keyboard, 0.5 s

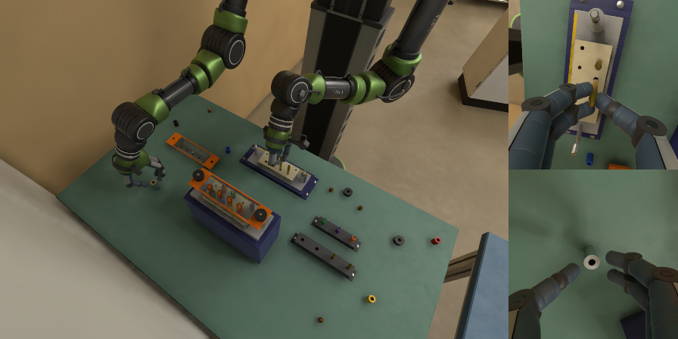R -332 703 405, 10 99 6, 81 -12 58, 28, tips 0 -23 145, 12 22 146, -12 22 146. L 65 669 453, 9 99 4, -50 8 -86, 0, tips 0 9 145, 12 -9 147, -12 -5 145. Base. Camera 763, -1 85 53, 100 2 0

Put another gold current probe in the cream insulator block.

R> a2 f7 L> d1 f7 j1
